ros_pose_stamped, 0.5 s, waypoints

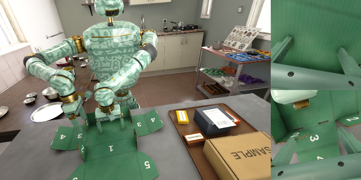R 577 -139 87, 10 13 -99, 99 11 12, 89. L 555 -15 16, 1 0 -100, 13 -99 0, 98. Base. Camera 1055 114 509, -87 1 -50, 5 100 -7
right_pose: {position: {x: 0.5770, y: -0.1391, z: 0.0873}, orientation: {x: -0.660, y: -0.746, z: -0.084, w: 0.005}}
right_gripper: {position: 0.0889}
left_pose: {position: {x: 0.5549, y: -0.0150, z: 0.0157}, orientation: {x: 0.998, y: 0.065, z: 0.004, w: 0.000}}
left_gripper: {position: 0.0978}
base: {forward: 0.0000, left: 0.0000, turn_left: 0.000}

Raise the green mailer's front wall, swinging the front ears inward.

right_pose: {position: {x: 0.5751, y: -0.1406, z: 0.0746}, orientation: {x: -0.658, y: -0.748, z: -0.086, w: -0.004}}
right_gripper: {position: 0.0898}
left_pose: {position: {x: 0.5180, y: -0.0265, z: 0.0985}, orientation: {x: 0.942, y: -0.328, z: 0.039, w: 0.060}}
left_gripper: {position: 0.0316}
base: {forward: -0.0001, left: 0.0001, turn_left: 0.000}
